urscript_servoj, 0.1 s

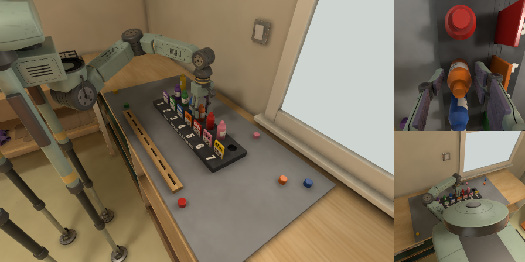R joints -35 105 87 105 75 89 20, 687 -154 87, 0 0 -100, -100 0 0, 52. Torso joints 619. Base. Camera 242 -784 606, 43 64 -64, 84 -54 2
servoj([-0.6149, 1.8298, 1.5222, 1.8272, 1.3079, 1.5529, 0.3552])
rq_move(144)
set_torso([0.619])
set_base([0.000, 0.000, 0.0000])

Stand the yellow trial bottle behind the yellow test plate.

servoj([-0.6166, 1.8755, 1.4652, 1.7931, 1.2509, 1.6035, 0.3734])
set_base([0.000, 0.000, -0.0001])
